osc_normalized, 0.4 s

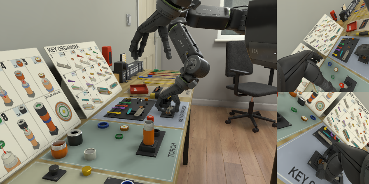R 454 -56 7, 0 0 -100, 91 -41 0, 11, tips 14 23 90, 15 55 91, 5 37 62, -8 34 56, -17 33 50. L 541 93 242, 0 0 -100, -72 70 0, 81, tips 13 10 103, 18 -89 104, 3 -90 105, -11 -90 102, -24 -88 86. Base. Camera 661 693 307, -12 -95 -27, -99 13 -1

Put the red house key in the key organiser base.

[0.083, -0.050, 0.171, -0.001, 0.000, 0.282, 0.65, 0.000, 0.000, 0.000, 0.000, 0.000, 0.000, 0.000, 0.000, 0.000, 0.000, 0.000, 0.000, 0.000, 0.000, 0.000, 0.000, 0.000, 0.000, 0.000, 0.000, 0.000, -1.00, 0.000, 0.000, 0.000, 0.000, 0.000, 0.000, 0.000, 0.000, 0.000, 0.000, 0.000, 0.000, 0.000, 0.000, 0.000, 0.000, 0.000, 0.000]
